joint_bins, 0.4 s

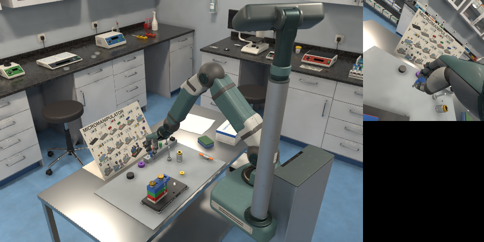R joints -6 40 110 -8 8, 632 79 187, 2 9 -100, 100 -1 2, 10, tips 16 35 124, 23 60 125, 7 60 125. Torso joints 840. Base. Camera -471 875 1125, 65 -58 -49, -67 -74 0

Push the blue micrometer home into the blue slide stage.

103 98 184 103 127 0 128 128 128 128 128 128 128 128 128 128 128 128 128
